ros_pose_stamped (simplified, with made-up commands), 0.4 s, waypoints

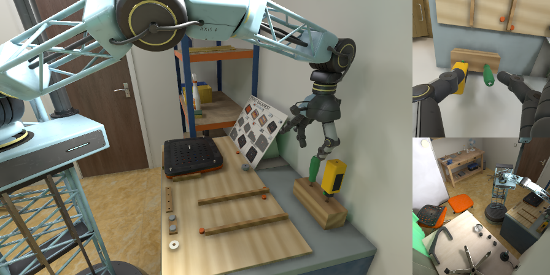R 669 653 258, -2 0 -100, -82 58 1, 58, tips 0 -42 176, 30 121 160, 0 39 178, -30 121 160. Base. Camera 798 -8 588, -60 68 -43, 77 64 -5
pose: {position: {x: 0.6694, y: 0.6527, z: 0.2581}, orientation: {x: 0.459, y: -0.888, z: -0.005, w: 0.007}}
gripper: {position: 0.0584}
thumb: {thumb_x: 0.0000, thumb_y: -0.0424, thumb_z: 0.1758}
index: {index_x: 0.0303, index_y: 0.1213, index_z: 0.1600}
middle: {middle_x: 0.0000, middle_y: 0.0394, middle_z: 0.1782}
ring: {ring_x: -0.0303, ring_y: 0.1213, ring_z: 0.1601}
base: {forward: 0.0000, left: 0.0000, turn_left: 0.000}

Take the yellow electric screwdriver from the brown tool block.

pose: {position: {x: 0.7410, y: 0.6513, z: 0.2583}, orientation: {x: 0.424, y: -0.906, z: -0.003, w: -0.001}}
gripper: {position: 0.0582}
thumb: {thumb_x: 0.0000, thumb_y: -0.0419, thumb_z: 0.1757}
index: {index_x: 0.0303, index_y: 0.1256, index_z: 0.1558}
middle: {middle_x: 0.0000, middle_y: 0.0398, middle_z: 0.1782}
ring: {ring_x: -0.0303, ring_y: 0.1259, ring_z: 0.1555}
base: {forward: 0.0000, left: 0.0001, turn_left: 0.000}
